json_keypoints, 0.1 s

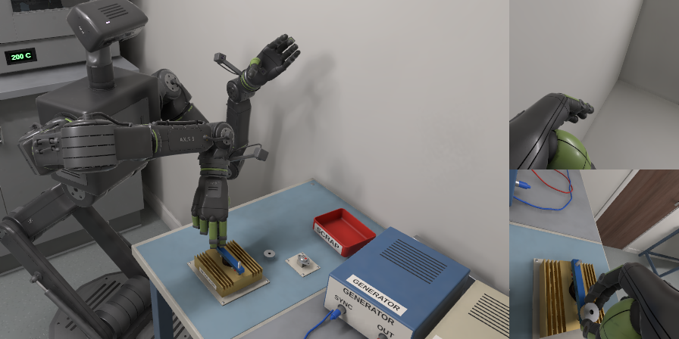R 457 -156 72, 0 0 -100, 44 -90 0, 18, tips 15 31 124, 24 63 124, 6 64 124, -10 40 61, -21 40 56. L 418 145 393, 44 -83 33, -49 -53 -69, 96, tips 15 12 123, 21 -106 124, 4 -106 125, -13 -107 122, -28 -104 102. Base. Camera 860 -874 756, -35 78 -52, 90 44 5
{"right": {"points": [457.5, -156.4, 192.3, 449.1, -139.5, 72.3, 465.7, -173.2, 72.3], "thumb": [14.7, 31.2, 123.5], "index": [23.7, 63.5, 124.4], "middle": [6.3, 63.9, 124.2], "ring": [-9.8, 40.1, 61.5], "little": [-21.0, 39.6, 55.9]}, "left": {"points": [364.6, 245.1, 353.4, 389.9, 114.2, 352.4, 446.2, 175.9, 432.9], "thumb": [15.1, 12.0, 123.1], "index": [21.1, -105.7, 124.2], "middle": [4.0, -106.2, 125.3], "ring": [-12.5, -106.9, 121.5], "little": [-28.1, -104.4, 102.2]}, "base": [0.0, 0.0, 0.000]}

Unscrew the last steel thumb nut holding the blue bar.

{"right": {"points": [456.8, -156.7, 193.3, 451.5, -147.4, 73.3, 463.6, -165.9, 73.3], "thumb": [17.7, 57.2, 113.5], "index": [21.7, 51.5, 120.4], "middle": [5.3, 52.9, 119.2], "ring": [-9.8, 40.2, 59.3], "little": [-20.9, 39.6, 54.4]}, "left": {"points": [364.6, 245.2, 353.5, 389.9, 114.4, 352.3, 446.1, 175.9, 433.0], "thumb": [15.0, 12.0, 123.1], "index": [21.1, -105.6, 124.2], "ring": [-12.6, -106.9, 121.5]}, "base": [0.1, 0.0, 0.000]}
